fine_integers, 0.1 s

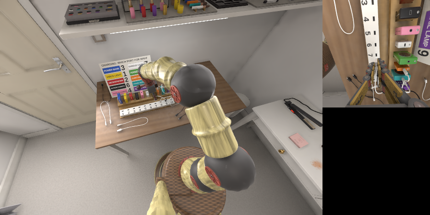R 550 244 124, 4 -17 -99, 97 26 -1, 7. Base. Camera 44 195 826, 51 0 -86, 1 -100 0
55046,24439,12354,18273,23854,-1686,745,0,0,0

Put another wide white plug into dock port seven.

55055,24333,11870,18272,23856,-1638,0,5,2,0
